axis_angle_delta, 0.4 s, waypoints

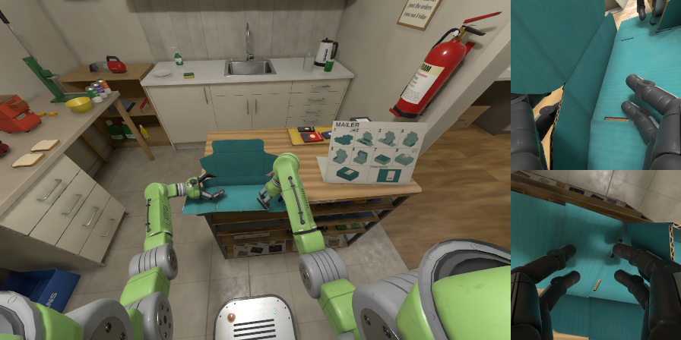R 511 -125 895, 14 9 -99, -29 96 5, 41, tips 18 -29 147, 18 27 146, -18 31 147, -18 -28 146. L 609 114 904, 30 -91 -28, -91 -18 -38, 67, tips 18 42 147, 18 -42 147, -18 -41 147, -18 41 147. Base. Head -6 48. Camera 104 -9 1549, 67 -7 -74, -10 -99 0

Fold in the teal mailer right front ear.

right position: -0.3 3.3 0.0; rotation: 0.13 0.25 -0.96 17.3; gripper: 4.3; thumb: 0.0 0.1 0.0; index: 0.0 0.3 0.0; middle: 0.0 -0.1 0.0; ring: 0.0 -0.2 0.0
left position: -0.1 -0.2 -1.7; rotation: 0.37 -0.93 -0.01 1.9; gripper: 6.6; thumb: 0.0 0.0 0.0; index: 0.0 0.1 0.0; middle: 0.0 0.0 0.0; ring: 0.0 1.7 0.0
base: 0.0 0.0 0.0
head: -0.1 0.0
